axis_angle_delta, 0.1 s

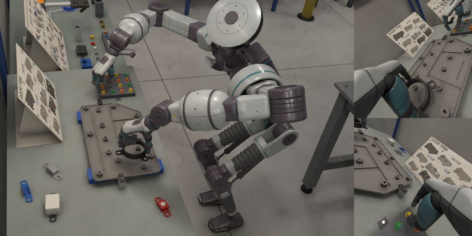R 696 -219 63, 0 0 -100, 89 46 0, 14, tips 21 34 153, 23 81 154, 8 55 93. L 649 283 124, 0 2 -100, -87 49 1, 64, tips 22 0 153, 21 -113 154, 9 -55 79. Base. Camera 952 1518 1348, -27 -72 -64, -96 28 10

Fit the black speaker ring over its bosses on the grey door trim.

right position: 0.0 0.0 0.0; gripper: 1.4; thumb: 0.0 0.0 0.0; index: 0.0 0.0 0.0; middle: 0.0 0.0 0.0
left position: -0.3 -1.3 -2.5; rotation: -0.55 0.40 -0.73 0.7; gripper: 4.9; thumb: 0.0 -1.3 0.1; index: 0.1 1.4 0.1; middle: 0.0 0.0 0.0
base: 0.0 0.0 0.0
